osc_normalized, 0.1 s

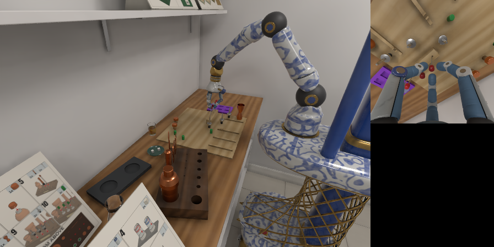R 533 -4 127, 4 8 -100, 86 50 8, 21, tips 0 -19 147, 16 9 146, -16 9 146. Base. Camera 44 969 616, 50 -71 -49, -82 -57 -1

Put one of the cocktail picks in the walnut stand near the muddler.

[0.003, 0.000, -0.008, 0.000, 0.000, 0.000, 0.70, 0.000, 0.000, 0.000, 0.000, 0.000, 0.000, 0.000, 0.000, 0.000, 0.000, 0.000, 0.000]
